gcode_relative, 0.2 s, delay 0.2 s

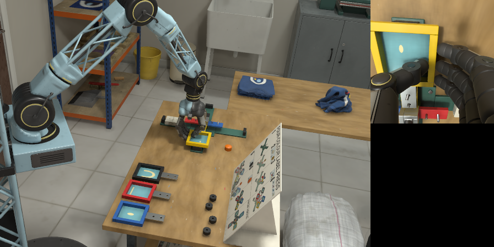R 718 88 55, 0 0 -100, -84 55 0, 10, tips 0 -18 176, 30 15 178, 0 15 178, -30 15 178. Base. Camera -27 -1409 1117, 37 77 -52, 92 -39 7

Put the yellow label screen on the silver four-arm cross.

G91 G1 X-3.5 Y-1.7 Z24.5 A0.0 B0.0 C-2.2 S30.0
M100 (thumb) 0.0 -9.0 0.0
M100 (index) 0.0 8.1 0.0
M100 (middle) 0.0 8.0 -0.1
M100 (ring) 0.0 8.5 -0.1
